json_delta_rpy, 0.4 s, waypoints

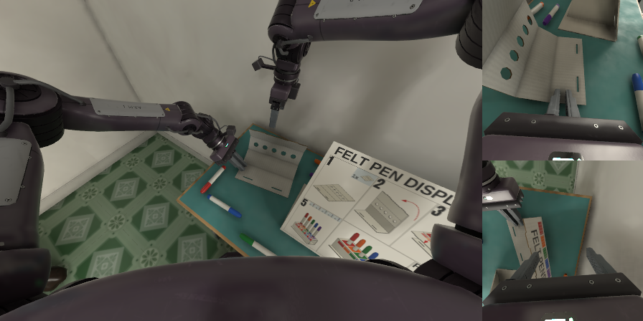R 577 -153 170, 0 0 -100, 89 -45 0, 94. L 474 -28 18, -32 -63 -71, -89 45 -1, 10. Base. Camera 126 -4 535, 59 -3 -81, -6 -100 0

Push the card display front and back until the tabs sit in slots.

{"right": {"position": {"x": 2.2, "y": -0.8, "z": -1.5}, "rotation": {"roll": -0.1, "pitch": -0.1, "yaw": -0.1}}, "left": {"position": {"x": -1.0, "y": 1.1, "z": -10.6}, "rotation": {"roll": 1.0, "pitch": -0.1, "yaw": 0.3}}, "base": {"forward": 0.2, "left": -0.1, "turn_left": 0.0}}
